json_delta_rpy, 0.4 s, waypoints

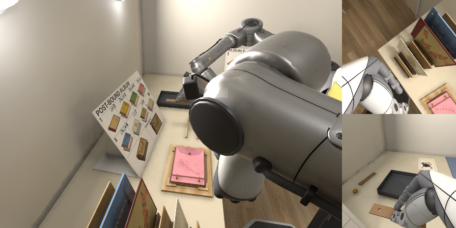R 623 -414 926, 57 2 -82, 4 -100 0, 0, tips 17 41 134, 18 62 136, 7 48 70, -11 45 62. L 477 250 1125, 2 -76 -65, 2 -65 76, 10, tips 15 -31 134, 17 -69 135, 7 -47 80, -11 -43 71. Base. Camera 538 547 1411, 11 -85 -52, -99 -14 4

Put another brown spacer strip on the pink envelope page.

{"right": {"position": {"x": -29.6, "y": 146.5, "z": 3.8}, "rotation": {"roll": 0.0, "pitch": 0.1, "yaw": -0.5}, "thumb": {"thumb_x": 1.0, "thumb_y": 8.3, "thumb_z": -2.5}, "index": {"index_x": 1.0, "index_y": -7.9, "index_z": -2.7}, "middle": {"middle_x": 0.0, "middle_y": -0.1, "middle_z": -0.4}, "ring": {"ring_x": 0.0, "ring_y": 0.0, "ring_z": 0.4}}, "left": {"position": {"x": 0.2, "y": 0.6, "z": -0.2}, "thumb": {"thumb_x": -0.1, "thumb_y": 0.1, "thumb_z": 0.0}, "index": {"index_x": -0.1, "index_y": -1.0, "index_z": -0.5}, "middle": {"middle_x": -0.1, "middle_y": 0.2, "middle_z": 0.2}, "ring": {"ring_x": 0.0, "ring_y": 0.0, "ring_z": 0.1}}}
